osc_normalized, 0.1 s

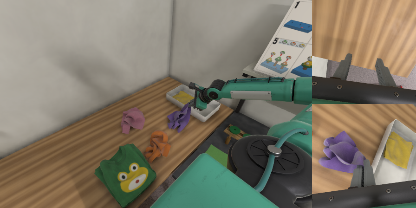R 453 -632 899, 60 -3 -80, 51 -75 41, 2. L 565 323 938, 0 0 -100, -100 -9 0, 50. Base. Head -43 40. Camera 116 -59 1442, 56 -52 -65, -68 -73 0

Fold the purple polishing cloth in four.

[0.024, 0.020, 0.094, -0.028, 0.038, 0.070, 0.98, 0.000, 0.000, 0.000, 0.000, 0.000, 0.000, 0.09, 0.000, 0.000, 0.000, 0.000, 0.000]
